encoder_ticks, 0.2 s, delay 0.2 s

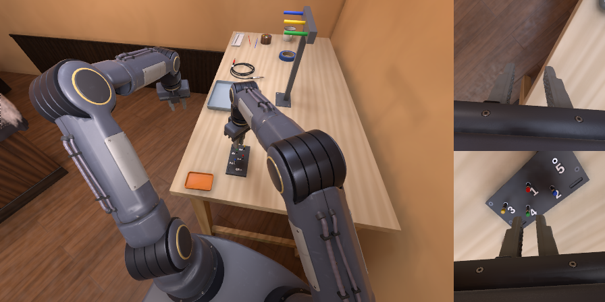R joints -56 66 -27 55 11 73 149, 481 186 83, 2 4 -100, -93 37 0, 16. L joints 31 24 15 77 -33 61 -152, 523 469 133, 21 15 -97, 59 -80 0, 36. Torso joints 420. Camera 41 34 627, 56 26 -79, 41 -91 0
1413,2802,1737,2676,2177,2877,3738,16,2401,2325,2219,2929,1667,2737,318,36,420

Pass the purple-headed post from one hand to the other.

1411,2709,1781,2807,2148,2774,3545,16,2401,2325,2219,2929,1667,2737,318,36,420
